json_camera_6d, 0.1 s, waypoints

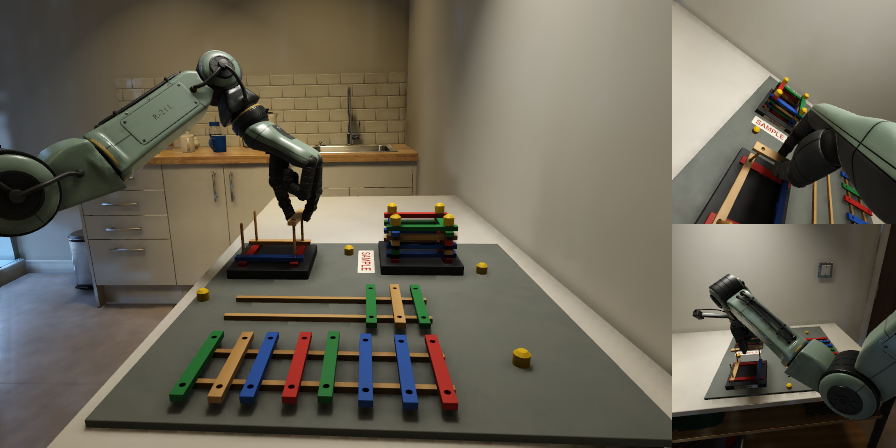R -68 -22 752, 2 97 25, 99 1 -14, 1, tips 20 43 149, 21 70 150, 8 54 76, -14 52 67. Base. Camera 284, -2 -96 -26
{"arm": {"position": [-0.068, -0.022, 0.752], "rotation": [0.137, -0.251, 0.958, 0.990, 0.014, -0.138], "gripper": 0.001, "thumb": [0.020, 0.043, 0.149], "index": [0.021, 0.070, 0.150], "middle": [0.008, 0.054, 0.076], "ring": [-0.014, 0.052, 0.067]}, "base": [0.000, 0.000, 0.000]}

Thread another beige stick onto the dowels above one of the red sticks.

{"arm": {"position": [-0.069, -0.023, 0.751], "rotation": [0.137, -0.252, 0.958, 0.990, 0.013, -0.138], "gripper": 0.000, "thumb": [0.021, 0.055, 0.145], "index": [0.023, 0.058, 0.146], "middle": [0.008, 0.054, 0.076], "ring": [-0.014, 0.051, 0.067]}, "base": [0.000, 0.000, 0.000]}
